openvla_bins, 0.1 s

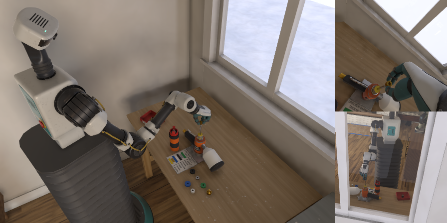R 175 55 1369, 5 75 66, 87 -36 34, 10, tips 15 34 124, 24 61 125, 7 59 124, -10 43 56, -22 42 51. Base. Camera 1213, -5 -75 -66

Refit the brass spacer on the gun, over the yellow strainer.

128 129 129 129 128 128 0 128 128 128 128 128 128 128 128 128 128 128 128 128 128 128 128 128 128
